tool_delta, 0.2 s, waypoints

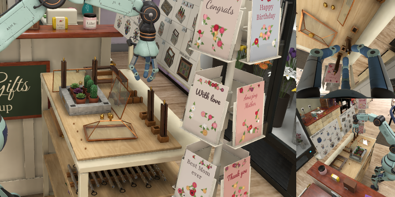R 26 553 1573, 0 100 1, 95 0 31, 34, tips 0 -25 147, 22 12 147, -22 12 146. Base. Camera 1617, 3 38 93, 100 -7 0

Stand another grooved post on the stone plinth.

R481516509499498497501i499500500m500500500 B500500500
